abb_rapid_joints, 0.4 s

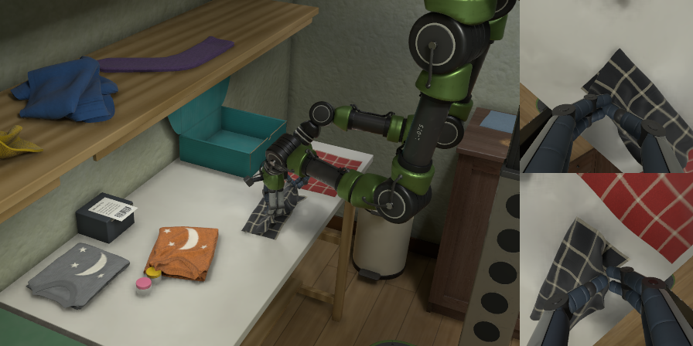R joints -11 1 92 24 -61 141, 516 -95 66, 0 0 -100, -71 -70 0, 0, tips 0 -7 142, 12 8 145, -12 9 145. L joints -14 1 93 21 -59 146, 510 82 66, 0 0 -100, 74 -68 0, 0, tips 0 3 142, 12 -2 143, -12 -8 145. Torso joints 717. Base. Camera -133 1438 1040, 39 -78 -49, -89 -46 3
T_ROB_R: MoveAbsJ [-11.3,1.3,92.5,23.7,-60.5,141.3], vmax, fine, tool0;
T_ROB_R: g_MoveTo 0.0;
T_ROB_R: Set_thumb [0.0,-6.9,141.8];
T_ROB_R: Set_index [11.5,8.1,144.8];
T_ROB_R: Set_middle [-11.5,8.9,144.9];
T_ROB_L: MoveAbsJ [-13.7,0.8,93.1,21.0,-59.3,146.0], vmax, fine, tool0;
T_ROB_L: g_MoveTo 0.0;
T_ROB_L: Set_thumb [0.0,3.4,141.6];
T_ROB_L: Set_index [11.5,-1.7,143.3];
T_ROB_L: Set_middle [-11.5,-7.6,145.1];
Set_torso [716.7];
Set_base [0.0,0.0,0.0];

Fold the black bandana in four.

T_ROB_R: MoveAbsJ [-11.3,-0.3,93.4,24.2,-60.2,140.5], vmax, fine, tool0;
T_ROB_R: Set_thumb [0.0,7.6,134.4];
T_ROB_R: Set_index [11.5,-4.3,139.4];
T_ROB_R: Set_middle [-11.5,-4.9,138.9];
T_ROB_L: MoveAbsJ [-14.2,-0.7,93.9,21.5,-58.9,145.2], vmax, fine, tool0;
T_ROB_L: Set_thumb [0.0,-10.3,134.3];
T_ROB_L: Set_index [11.5,8.0,138.3];
T_ROB_L: Set_middle [-11.5,7.5,138.0];
Set_base [0.0,0.1,0.0];
